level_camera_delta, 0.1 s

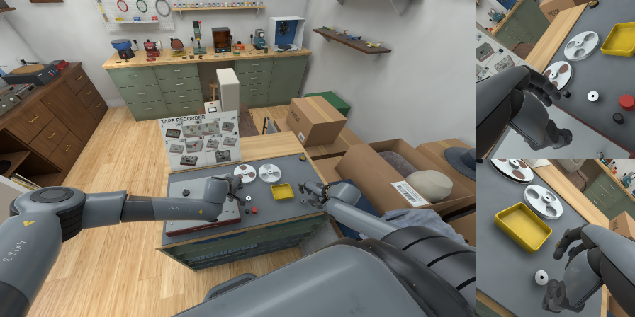R 329 694 365, 0 100 0, -29 0 96, 20, tips 17 22 107, 26 71 109, 6 44 75, -13 40 66. L -18 633 354, 0 100 1, -33 1 -94, 50, tips 17 -13 123, 27 -80 125, 6 -80 125, -16 -80 121. Base. Head -19 49. Camera 753, 0 75 66, 100 0 0

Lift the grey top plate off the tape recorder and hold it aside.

R500500500500500500501t500500500i500500500m500500500r500500500 L463495487499483501499t500500500i500500500r500500500 B500500500
